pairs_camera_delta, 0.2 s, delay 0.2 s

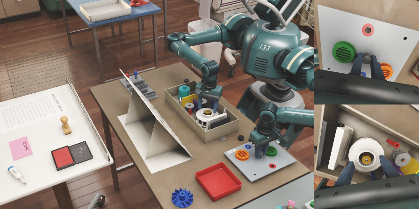R 233 16 1523, 4 81 59, -90 -23 38, 64. L 421 199 1346, 4 81 59, -89 29 -34, 21. Base. Camera 1008, -4 -81 -59

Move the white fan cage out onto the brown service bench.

R: position x=+1 y=+20 z=+14 rotation rx=-0.1 ry=+0.0 rz=+0.0 | L: position x=+0 y=+1 z=+2 rotation rx=+0.2 ry=+0.3 rz=-0.1 grip=-20 | base forward=+0 left=+0 turn_left=+0.0
